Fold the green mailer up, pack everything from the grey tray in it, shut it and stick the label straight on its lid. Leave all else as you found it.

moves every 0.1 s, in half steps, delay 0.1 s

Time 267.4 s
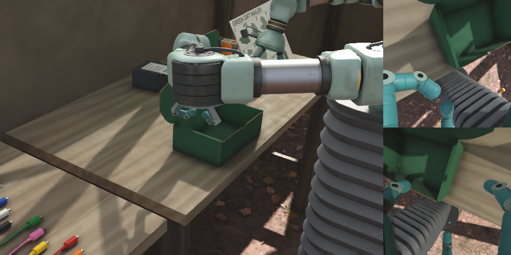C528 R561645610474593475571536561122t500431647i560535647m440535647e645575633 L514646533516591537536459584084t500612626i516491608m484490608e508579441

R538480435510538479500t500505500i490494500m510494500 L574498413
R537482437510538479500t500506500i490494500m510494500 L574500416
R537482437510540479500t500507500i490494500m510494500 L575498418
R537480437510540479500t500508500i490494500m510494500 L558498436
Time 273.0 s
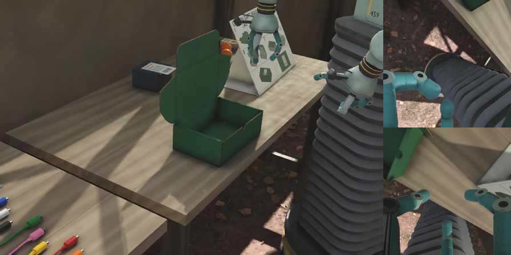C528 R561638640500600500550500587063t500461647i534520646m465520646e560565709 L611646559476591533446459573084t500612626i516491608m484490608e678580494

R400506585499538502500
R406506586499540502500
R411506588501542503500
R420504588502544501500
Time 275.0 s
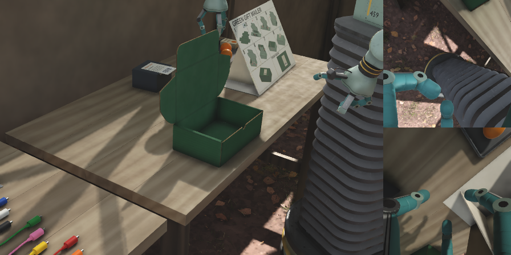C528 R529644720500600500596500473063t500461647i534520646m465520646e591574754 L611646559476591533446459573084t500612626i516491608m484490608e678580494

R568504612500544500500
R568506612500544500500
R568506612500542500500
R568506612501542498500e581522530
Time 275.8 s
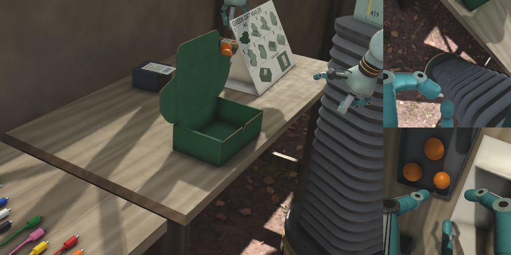C528 R552647761500600500570500428063t500461647i534520646m465520646e622582770 L611646559476591533446459573084t500612626i516491608m484490608e678580494

R564506608502538501500e557514510
R561506604502532501500
R560508602502526501500
R560510597501518498500
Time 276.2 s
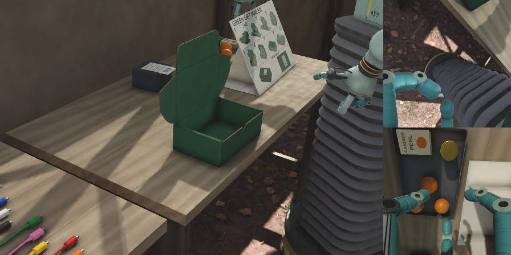C528 R562648780500600500551500414063t500461647i534520646m465520646e633584772 L611646559476591533446459573084t500612626i516491608m484490608e678580494

R554512590
R538508560
hold
R507498508502500501500
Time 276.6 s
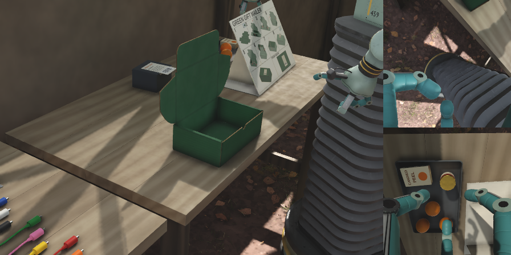C528 R571651796500600500544500410063t500461647i534520646m465520646e637583772 L611646559476591533446459573084t500612626i516491608m484490608e678580494

hold
R503496499
hold
hold
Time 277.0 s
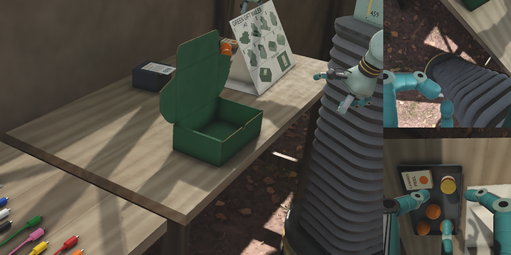C528 R572651797500600500544500410063t500461647i534520646m465520646e638583772 L611646559476591533446459573084t500612626i516491608m484490608e678580494

hold
R504496497
Re498510499
hold
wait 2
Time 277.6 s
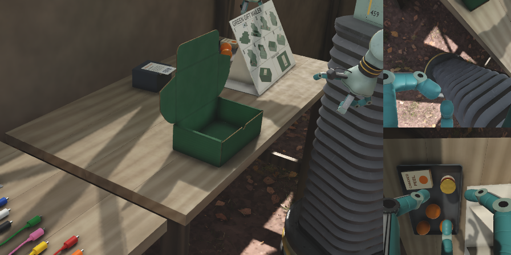C528 R572651796500600500544500410063t500461647i534520646m465520646e638584772 L611646559476591533446459573084t500612626i516491608m484490608e678580494

hold
Re497492501
Re495480502
Re492466503
Re495458502
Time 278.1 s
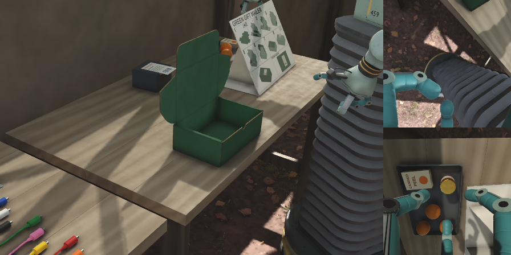C528 R572651796500600500544500410063t500461647i534520646m465520646e638583772 L611646559476591533446459573084t500612626i516491608m484490608e678580494

Re493456501
Re488460501
Re487460498 Le497496501
Re486462498
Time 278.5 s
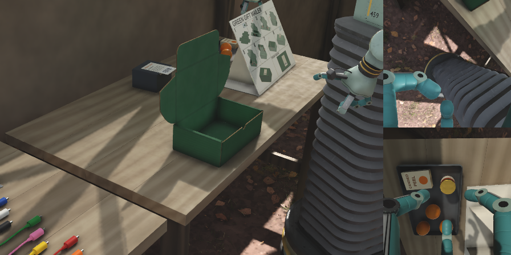C528 R572651796500600500544500410063t500461647i534520646m465520646e637576773 L611646559476591533446459573084t500612626i516491608m484490608e678580494

hold
R503496499
hold
hold
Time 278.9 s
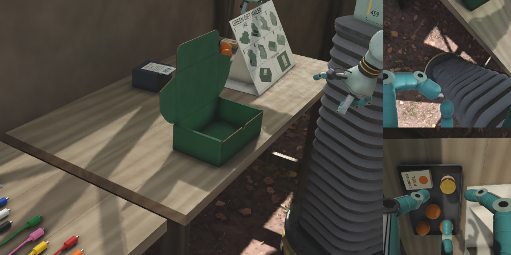C528 R572651796500600501544500410063t500461647i534520646m465520646e635571772 L611646559476591533446459573084t500612626i516491608m484490608e678580494

hold
R502528496
R502560492
R500584491
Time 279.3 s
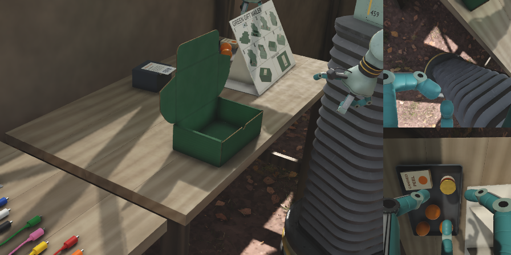C528 R572653796500600500544500410063t500461647i534520646m465520646e635572772 L611646559476591533446459573084t500612626i516491608m484490608e678580494

R501588494
R502586496
R504582497
R504568497
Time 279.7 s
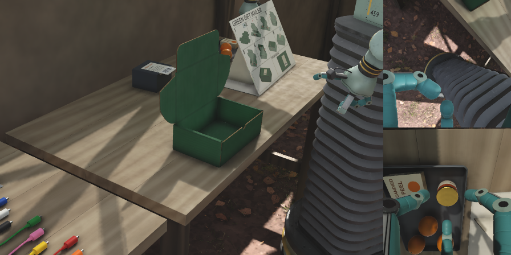C528 R572669795500600500544500410063t500461647i534520646m465520646e631577772 L611646559476591533446459573084t500612626i516491608m484490608e678580494

R503550499
R503528499
hold
R503500499
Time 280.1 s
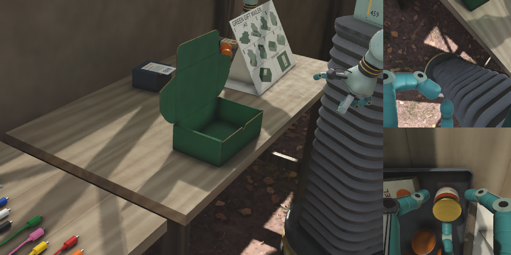C528 R572678795500600501544500410063t500461647i534520646m465520646e626581771 L611646559476591533446459573084t500612626i516491608m484490608e678580494

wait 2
Rt500505500i496498500m504498500
hold
Rt500505500
Rt500505500i496498500m504498500
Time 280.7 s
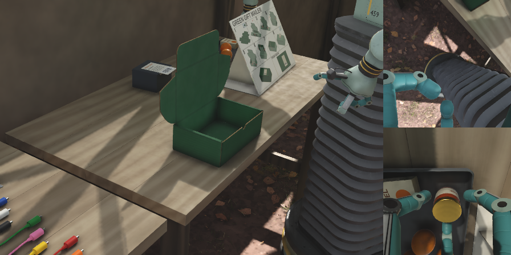C528 R572678795500600501544501410057t500464647i532518646m468518646e626581771 L611646559476591533446459573084t500612626i516491608m484490608e678580494

Rt500505500
Rt500505500i496498500m504498500
Rt500505500i496498500m504498500
Rt500505500
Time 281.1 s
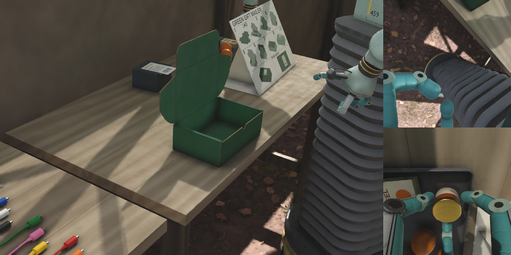C528 R572678795500600501544501410047t500470646i528516646m472516646e626581771 L611646559476591533446459573084t500612626i516491608m484490608e678580494

Rt500505500i497498500m503498500
Rt500505500i497498500m503498500
Rt500505500i497498500m503498500
Rt500499500i501500500m503498500
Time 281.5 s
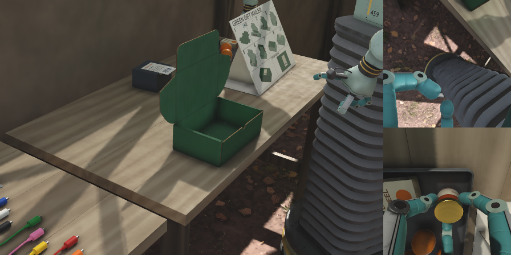C528 R572678795500600501544501410038t500476647i525515646m475514646e626581771 L611646559476591533446459573084t500612626i516491608m484490608e678580494

Rt500503499i496497499m504498499
Rt500507497i491494497m508495497
Rt500508497
hold
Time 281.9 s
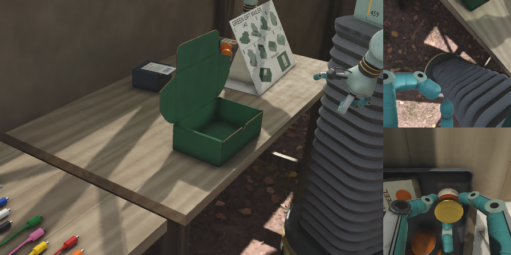C528 R572678795500600501544501410036t500476647i524514646m477514646e626581771 L611646559476591533446459573084t500612626i516491608m484490608e678580494

hold
hold
R503468499e513498504
R502436496
R495404487
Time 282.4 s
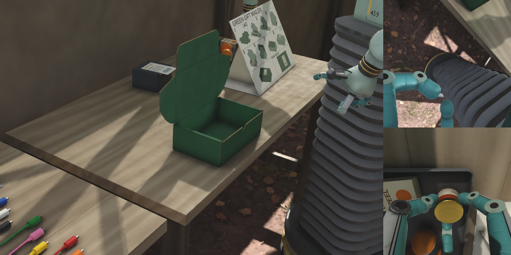C528 R572677795500600501544500410036t500477647i524514646m477513646e627581771 L611646559476591533446459573084t500612626i516491608m484490608e678580494

R488392470
R469408439500496500500t500508497i491494496m509495496
R454434411500490500500t500509497i489494496m510495496e486478498
R443458393500480500500t500510496i488493495m511494495e469492494
